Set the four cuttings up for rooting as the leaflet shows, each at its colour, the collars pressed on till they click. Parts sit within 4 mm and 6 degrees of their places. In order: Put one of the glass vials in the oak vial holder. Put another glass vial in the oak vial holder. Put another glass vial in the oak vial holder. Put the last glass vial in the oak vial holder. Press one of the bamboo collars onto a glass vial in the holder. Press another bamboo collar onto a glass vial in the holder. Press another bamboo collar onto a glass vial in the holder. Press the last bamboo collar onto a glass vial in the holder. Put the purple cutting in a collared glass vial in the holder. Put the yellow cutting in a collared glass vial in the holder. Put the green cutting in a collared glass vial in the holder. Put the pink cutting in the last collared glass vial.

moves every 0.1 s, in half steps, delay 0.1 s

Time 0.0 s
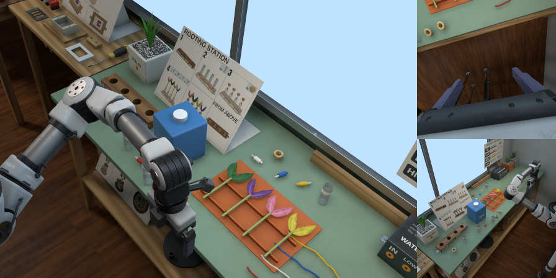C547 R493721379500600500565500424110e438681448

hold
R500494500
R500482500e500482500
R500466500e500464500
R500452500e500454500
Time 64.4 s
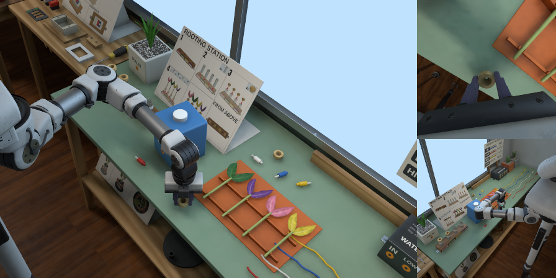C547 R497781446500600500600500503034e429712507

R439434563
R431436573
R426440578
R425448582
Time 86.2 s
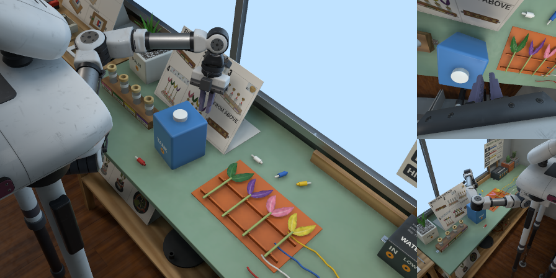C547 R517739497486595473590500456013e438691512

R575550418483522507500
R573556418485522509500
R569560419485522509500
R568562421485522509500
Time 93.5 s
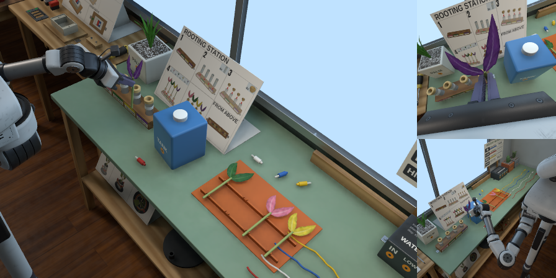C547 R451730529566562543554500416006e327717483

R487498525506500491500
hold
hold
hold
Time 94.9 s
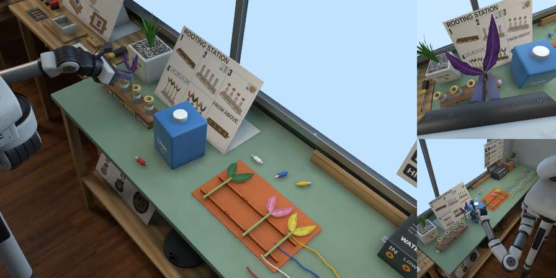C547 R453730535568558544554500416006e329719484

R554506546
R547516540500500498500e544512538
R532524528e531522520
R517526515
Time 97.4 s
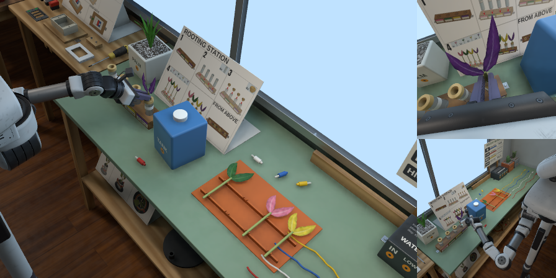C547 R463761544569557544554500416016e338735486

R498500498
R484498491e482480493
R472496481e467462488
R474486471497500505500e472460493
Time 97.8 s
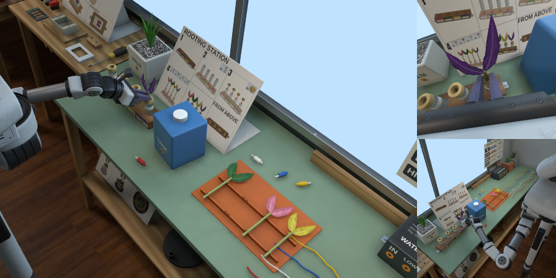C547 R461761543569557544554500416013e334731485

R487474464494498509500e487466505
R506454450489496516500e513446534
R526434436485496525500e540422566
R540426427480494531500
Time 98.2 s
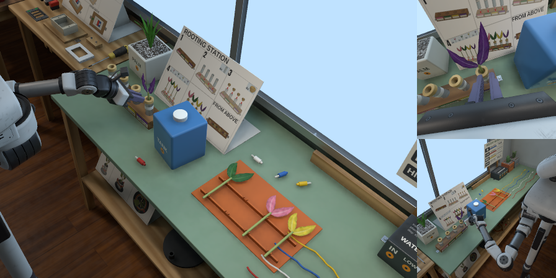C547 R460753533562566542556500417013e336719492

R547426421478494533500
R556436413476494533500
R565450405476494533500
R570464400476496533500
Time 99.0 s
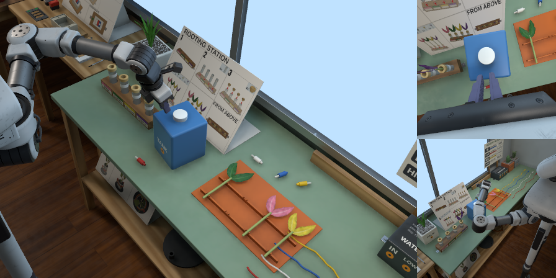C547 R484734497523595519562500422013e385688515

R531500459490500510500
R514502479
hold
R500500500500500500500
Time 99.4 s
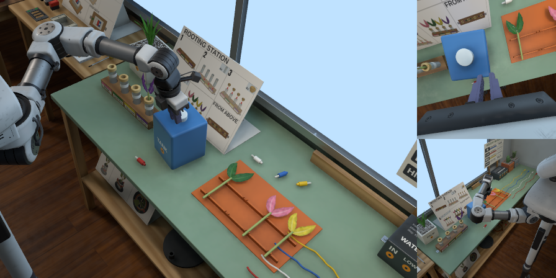C547 R491734487515598511562500422013e400686515

hold
B501499500
B503496500
B507489500
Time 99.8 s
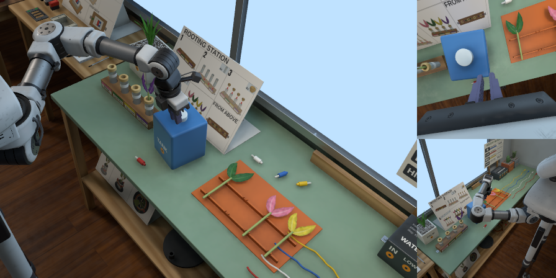C547 R491734487515598511563500422013e400686515

B512482500
B516475499
B520469499
B523465499
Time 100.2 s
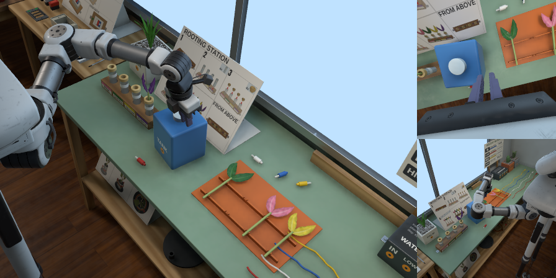C547 R501734484515598511562500422013e408686513

B524462500
B525461499
B525462499
B523464499
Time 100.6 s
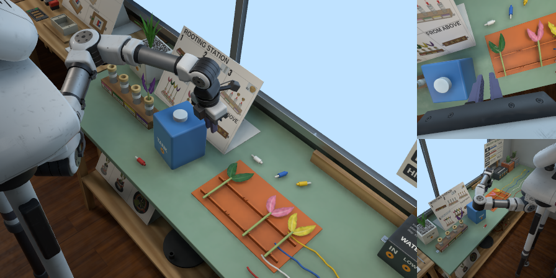C547 R523734478515598511562500422013e432686506

B521468500
B518473500
B514479499
B509485499
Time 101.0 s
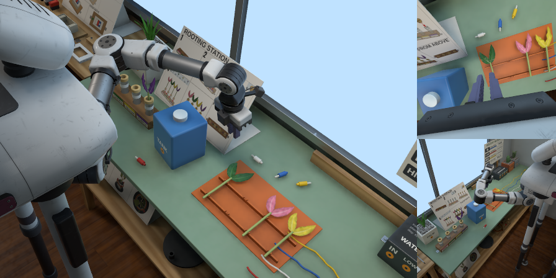C547 R537734474514598511562500422013e444686503

B504493500
hold
hold
hold
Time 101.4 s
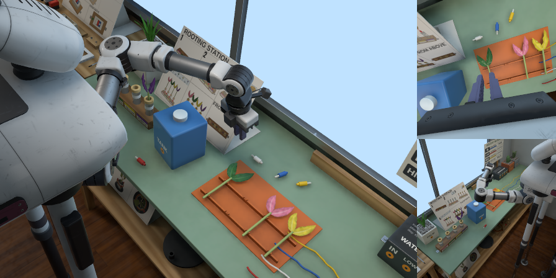C547 R539734474515598511562500422013e448686502

hold
hold
hold
R511510485497500505500
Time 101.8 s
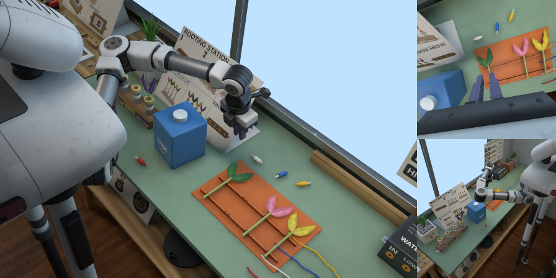C547 R539734473515598511562500422013e448686502

R526522466492500510500
R542536447485498517500
R556546432480498524500
R566552422479498529500
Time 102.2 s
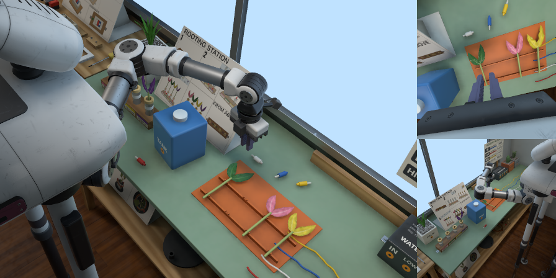C547 R548741463502600501563499422013e465689500

R571556415477496529500
R570556413475496529500
R570554413475498527500
R573554414475498527500
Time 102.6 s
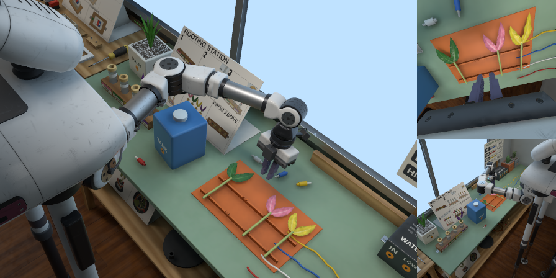C547 R562752447482597485565500424013e486695492

R571554415475496527500
R567550419476496525500
R559544429480498522500
R544532446485498517500
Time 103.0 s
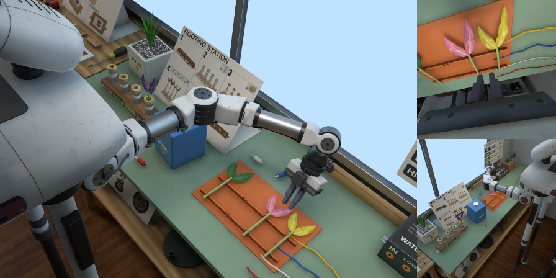C547 R578765427461586466566500425013e513708469

R530522465490498510500
R515510485
R505502495
hold
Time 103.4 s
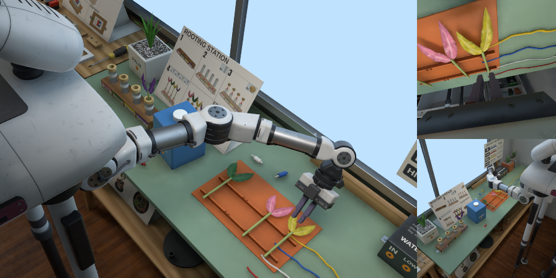C547 R582768422457582462567500426013e518711461

hold
hold
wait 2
R498500502
hold
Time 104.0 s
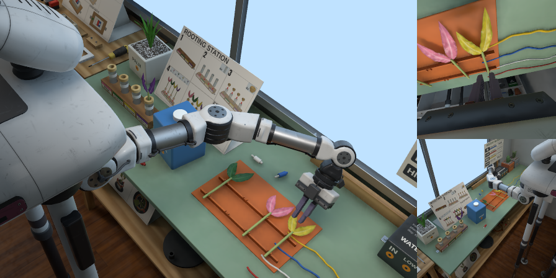C547 R582767422458582462567500426013e518711461

hold
hold
R502518500
R502538502
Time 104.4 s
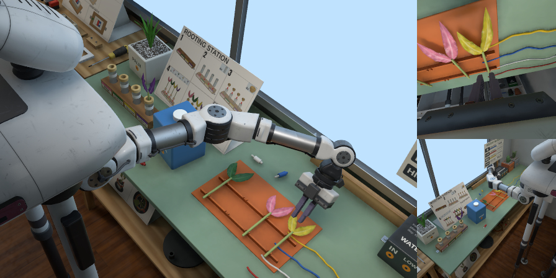C547 R582769422458582462567500426013e518711461

R500556500
R495564497
R490556492
R487540488
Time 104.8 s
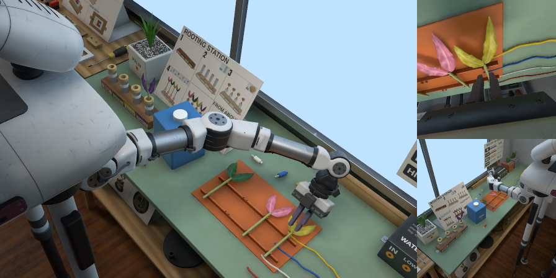C547 R581781422458582462567500426013e518717459

R488526490
R490518492498500500486
R495510495
R498504498500500500500
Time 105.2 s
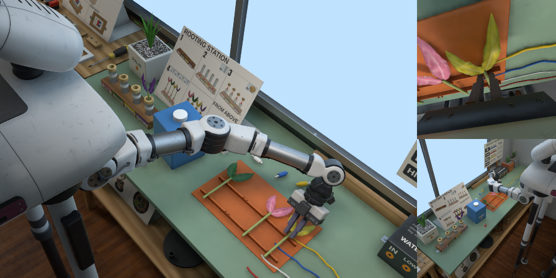C547 R579785420457582461567499426013e517720460

R500502500
hold
hold
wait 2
R500480500
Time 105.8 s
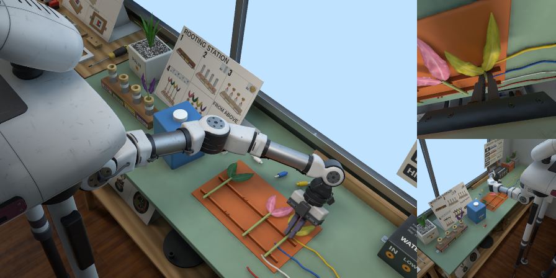C547 R579786420458582461567500426006e517720460

R496456501502500500500
R480434512505500495500
R458424527510500488500
R439418541516502480500
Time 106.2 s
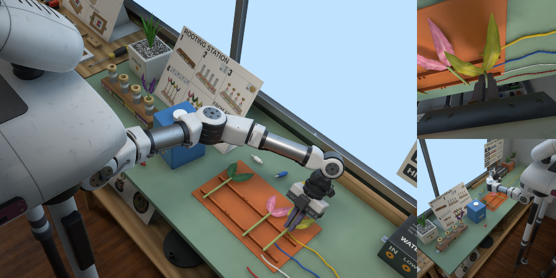C547 R576775421460584464567500426006e515716465

R422418550520502478500
R415420556522502477500
R414422558522504475500
R416422560524504475500
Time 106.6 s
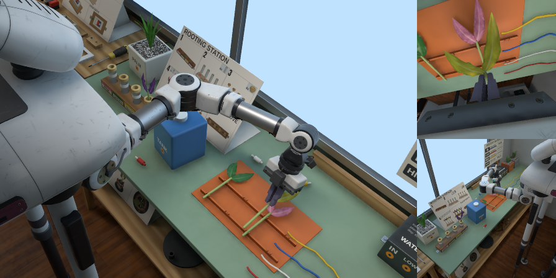C547 R557756434479596481565499424006e491700489

R416424562523504473500
R424428560523504473500
R434434556520504478500
R450450545515504483500
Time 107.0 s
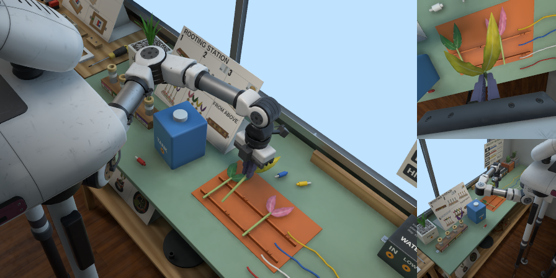C547 R541740446498600497563499422006e468688499

R467468531512502487500
R485484517
hold
R500500502500500500500
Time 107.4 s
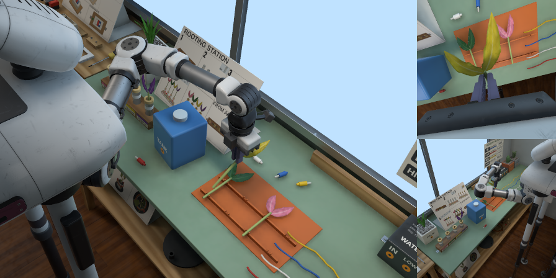C547 R536735450503600503562500422006e460685500

hold
R500500500
B498503500
B496509500
B494515500
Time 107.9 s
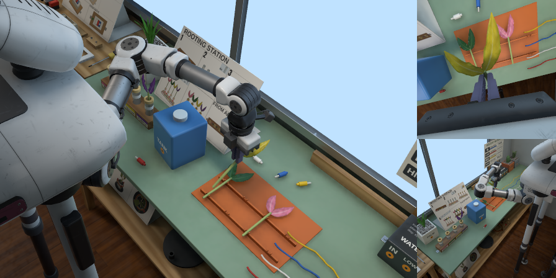C547 R536736450504600503562500422006e460685500

B492520500
B489525500
B487530499
B485534499
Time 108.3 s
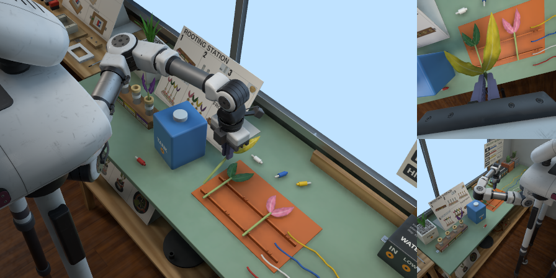C547 R526736455504600503562500422006e448685506

B484537500
R500500500 B483539500
B482541500
B482542500
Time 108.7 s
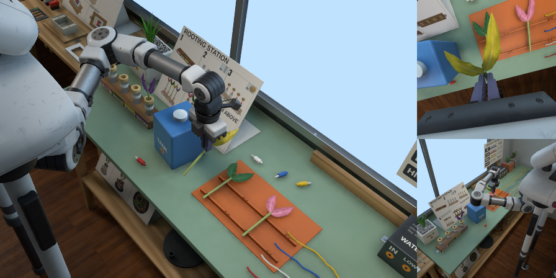C547 R510736462504600503562500422006e432685513

B482541500
B483540499
B484538499
B485535500
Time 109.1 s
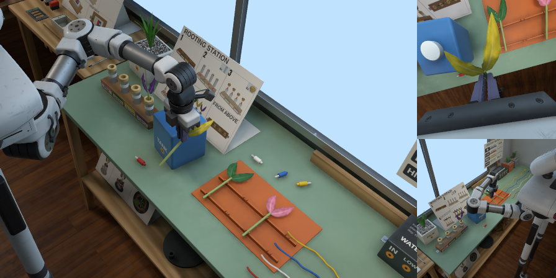C547 R494735470504600503562500422006e418685520

B486531500
B488527500
B491522500
B493516500
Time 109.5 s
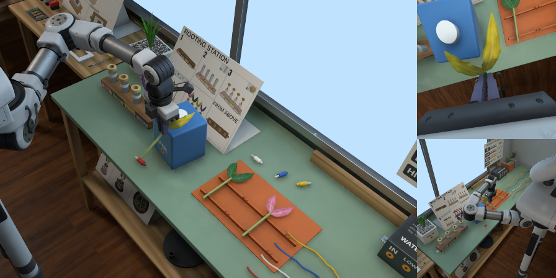C547 R479735477504600503562500422006e402685527

B495510500
B498505500
hold
hold
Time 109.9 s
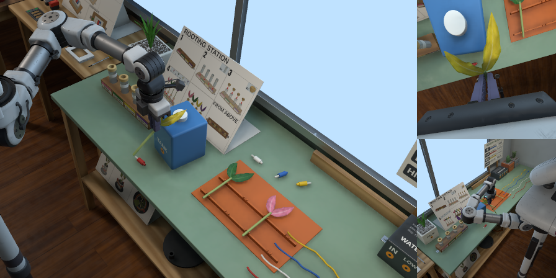C547 R475735478504600503562500422006e400685528

hold
hold
hold
hold
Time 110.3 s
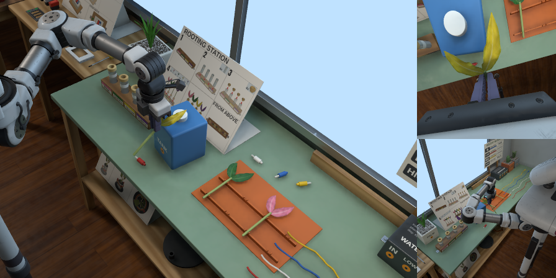C547 R476735478504600503562500422006e400685528

R490500520505500495500
R476498544510502488500
R461494571516504478500
R451494593521504473500
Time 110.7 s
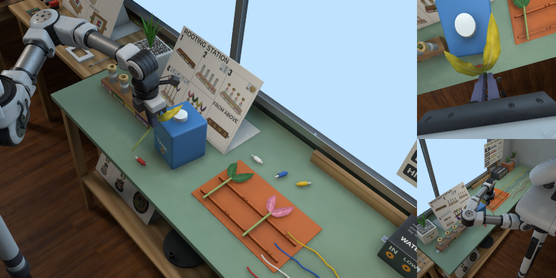C547 R472735485510599508561500421006e394685529

R444494607522504469500
R441492614524504467500
R438490616526504464500
R437490615526506464500e334570443
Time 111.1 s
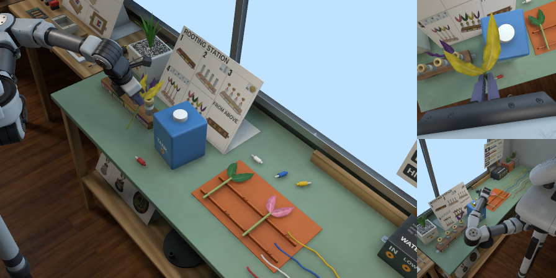C547 R458733512537589526558499419006e352693526

R437490615526506464500
R437490613526504464500
R437490604524502465500
R443492593520502467500
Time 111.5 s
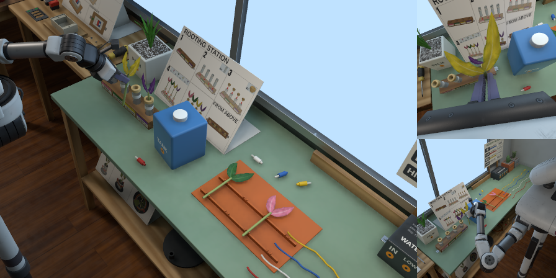C547 R444731535560570539555500417006e321711507

R455494570516502476500
R471496547511502485500e471544455
R486498523507500493500e487526478
hold
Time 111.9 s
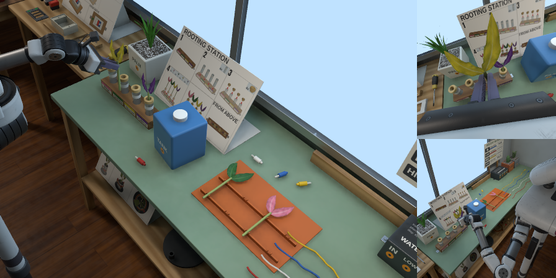C547 R437730546569558544554500416006e313721495

hold
hold
R500500500
R502500502
R515502515
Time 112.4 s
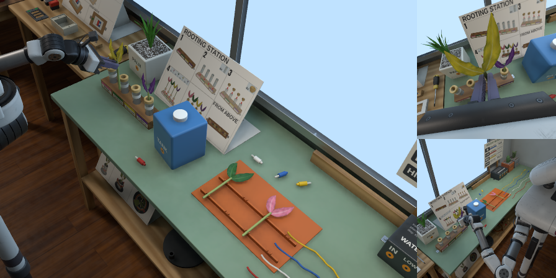C547 R437730547568558545554501416006e313721495

R533506532
R550508545
R555512552
R540522539
